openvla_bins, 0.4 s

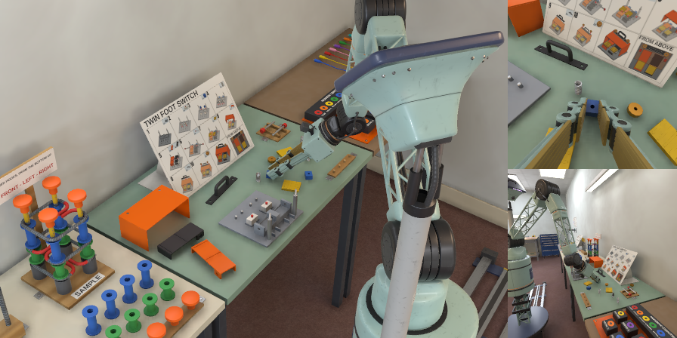R 74 4 2389, -71 50 50, 16 -58 80, 23. Base. Camera 1443, 1 -81 -59

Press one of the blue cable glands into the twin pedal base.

131 121 119 123 134 122 0 128 128 128
